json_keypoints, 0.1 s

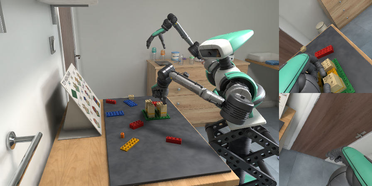R 540 -278 312, 0 -1 -100, 100 0 0, 96, tips 15 -12 123, 21 106 124, 4 106 125, -13 107 122, -28 104 102. L 454 240 89, 0 -2 -100, -32 95 -2, 9, tips 17 -29 107, 18 -63 108, 7 -45 62, -10 -43 55, -22 -42 51. Base. Camera 391 1316 513, 16 -93 -32, -99 -17 -1
{"right": {"points": [540.2, -276.8, 432.3, 482.4, -277.8, 312.2, 598.4, -277.3, 312.3], "thumb": [15.0, -12.0, 123.1], "index": [21.1, 105.6, 124.2], "middle": [4.0, 106.3, 125.3], "ring": [-12.5, 106.7, 121.6], "little": [-28.1, 104.4, 102.2]}, "left": {"points": [454.1, 242.3, 209.0, 449.0, 254.1, 88.7, 458.6, 226.2, 89.2], "thumb": [17.1, -29.3, 106.7], "index": [17.8, -62.7, 108.2], "middle": [6.6, -44.8, 62.2], "ring": [-10.0, -43.3, 55.4], "little": [-21.9, -41.6, 50.8]}, "base": [0.0, 0.0, 0.000]}

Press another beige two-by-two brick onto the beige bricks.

{"right": {"points": [540.7, -277.1, 431.5, 482.8, -278.0, 311.5, 598.8, -277.6, 311.6], "thumb": [14.9, -12.0, 123.1]}, "left": {"points": [470.1, 225.1, 218.9, 464.6, 238.2, 98.6, 474.8, 208.0, 99.1], "thumb": [17.1, -28.1, 106.9], "index": [17.8, -66.4, 108.2], "middle": [6.6, -43.8, 66.7], "ring": [-9.9, -41.8, 57.9], "little": [-21.9, -40.6, 53.3]}, "base": [0.0, -0.1, 0.000]}
